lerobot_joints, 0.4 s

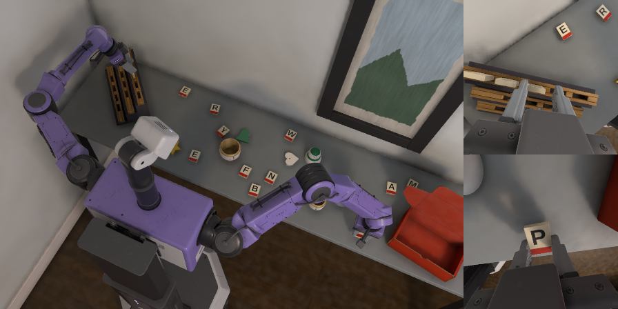R joints 129 30 -45 85 43 -51 -60, 369 -640 42, 2 1 -100, 3 -100 -1, 35. L joints 103 68 77 74 -42 -86 -17, 598 432 184, 28 -32 -90, -71 -70 3, 42. Torso joints 675. Base. Camera -309 -397 1595, 44 18 -88, 41 -91 2
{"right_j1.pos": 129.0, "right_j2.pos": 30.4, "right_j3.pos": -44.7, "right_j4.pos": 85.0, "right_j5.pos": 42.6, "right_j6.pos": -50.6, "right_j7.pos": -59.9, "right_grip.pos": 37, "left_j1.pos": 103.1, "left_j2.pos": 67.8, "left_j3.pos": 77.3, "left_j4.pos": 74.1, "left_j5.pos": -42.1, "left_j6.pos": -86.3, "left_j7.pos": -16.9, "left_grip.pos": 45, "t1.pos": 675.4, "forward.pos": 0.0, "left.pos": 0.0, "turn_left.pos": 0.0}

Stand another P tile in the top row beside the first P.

{"right_j1.pos": 141.8, "right_j2.pos": 19.8, "right_j3.pos": -43.0, "right_j4.pos": 104.0, "right_j5.pos": 42.6, "right_j6.pos": -45.0, "right_j7.pos": -70.7, "right_grip.pos": 27, "left_j1.pos": 111.0, "left_j2.pos": 61.2, "left_j3.pos": 76.0, "left_j4.pos": 79.7, "left_j5.pos": -36.7, "left_j6.pos": -99.9, "left_j7.pos": 20.3, "left_grip.pos": 55, "t1.pos": 675.3, "forward.pos": 0.0, "left.pos": 0.0, "turn_left.pos": 0.0}
